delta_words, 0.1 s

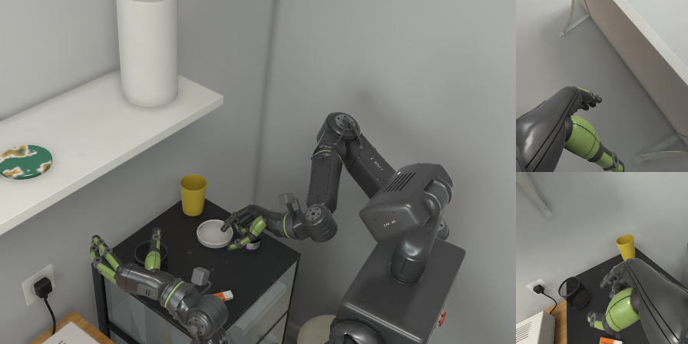R 17 959 990, -79 56 -27, -31 2 95, 28, tips 15 18 124, 15 77 125, 6 43 74, -10 40 66, -22 39 60. L -185 825 829, -37 -17 91, 92 7 39, 96, tips 15 12 123, 21 -106 124, 4 -106 125, -13 -107 122, -28 -104 102. Camera 2011, 5 61 79, 100 -9 0

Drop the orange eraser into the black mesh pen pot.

R right 8 down 50 near 16 tipaway 2 ccw 2 tipright 4 close 1t500500500i500500500m500500500r500500501l500500501 L right 0 tipaway 0
